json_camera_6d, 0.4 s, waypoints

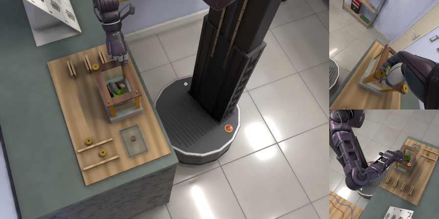R -148 -182 1209, -2 41 91, 26 88 -39, 9, tips 7 24 105, 17 54 106, 6 38 58, -8 34 54, -18 33 48. Base. Camera 2066, 2 -42 -91
{"arm": {"position": [-0.148, -0.182, 1.209], "rotation": [0.965, -0.230, 0.126, 0.261, 0.882, -0.393], "gripper": 0.009, "thumb": [0.007, 0.024, 0.105], "index": [0.017, 0.054, 0.106], "middle": [0.006, 0.038, 0.058], "ring": [-0.008, 0.034, 0.054], "little": [-0.018, 0.033, 0.048]}, "base": [0.000, 0.000, 0.000]}

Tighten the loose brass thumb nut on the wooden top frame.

{"arm": {"position": [-0.148, -0.183, 1.209], "rotation": [0.965, -0.229, 0.126, 0.260, 0.882, -0.393], "gripper": 0.011, "thumb": [0.014, 0.021, 0.105], "index": [0.012, 0.057, 0.106], "middle": [0.006, 0.038, 0.058], "ring": [-0.008, 0.034, 0.054], "little": [-0.017, 0.033, 0.048]}, "base": [0.000, 0.000, 0.000]}
